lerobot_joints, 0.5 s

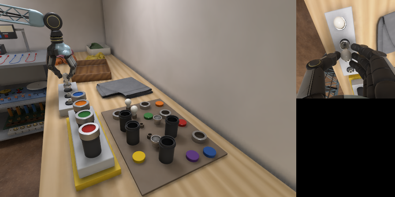R joints -49 79 -81 102 -99 -79 -159, 729 17 952, 0 -1 -100, 31 -95 1, 31, tips 0 -27 176, 30 24 177, 0 27 179, -30 24 177. Torso joints 584. Camera -123 -554 1279, 88 9 -46, 11 -99 2
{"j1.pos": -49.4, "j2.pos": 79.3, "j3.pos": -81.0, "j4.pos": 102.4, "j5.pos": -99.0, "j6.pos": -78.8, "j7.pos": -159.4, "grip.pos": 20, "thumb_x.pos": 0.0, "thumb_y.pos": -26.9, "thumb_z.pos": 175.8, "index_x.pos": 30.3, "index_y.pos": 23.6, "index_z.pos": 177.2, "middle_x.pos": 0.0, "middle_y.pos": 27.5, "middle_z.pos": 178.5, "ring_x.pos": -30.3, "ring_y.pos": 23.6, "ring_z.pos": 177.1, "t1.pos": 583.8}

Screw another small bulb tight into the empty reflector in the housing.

{"j1.pos": -49.7, "j2.pos": 79.3, "j3.pos": -80.5, "j4.pos": 102.0, "j5.pos": -98.5, "j6.pos": -78.4, "j7.pos": -159.3, "grip.pos": 10, "thumb_x.pos": 0.0, "thumb_y.pos": -23.9, "thumb_z.pos": 174.8, "index_x.pos": 30.3, "index_y.pos": 23.8, "index_z.pos": 177.1, "middle_x.pos": 0.0, "middle_y.pos": 22.3, "middle_z.pos": 177.4, "ring_x.pos": -30.3, "ring_y.pos": 23.8, "ring_z.pos": 177.1, "t1.pos": 583.8}
